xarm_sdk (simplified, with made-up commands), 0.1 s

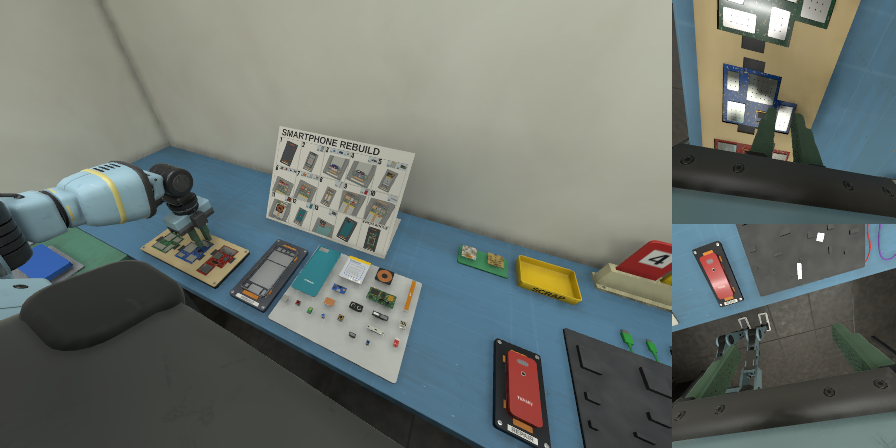R 335 -384 1141, 0 0 -100, 0 -100 0, 110. L 403 626 850, 0 0 -100, 100 5 -1, 19. Base. Head 29 43. Camera 154 40 1380, 64 35 -68, 48 -88 0
right.set_servo_cartesian([334.8, -384.0, 1141.5, 179.8, -0.1, 0.0])
right.set_gripper_position(850)
left.set_servo_cartesian([402.8, 625.7, 849.5, -179.7, 0.2, 92.6])
left.set_gripper_position(151)
base.move(0.0, 0.0, 0.0)
head.move(28.6, 43.0)

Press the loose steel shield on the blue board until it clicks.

right.set_servo_cartesian([334.8, -384.0, 1141.4, 179.8, -0.1, 0.0])
left.set_servo_cartesian([402.8, 623.5, 850.2, -179.7, 0.3, 92.6])
base.move(0.0, -0.1, 0.0)
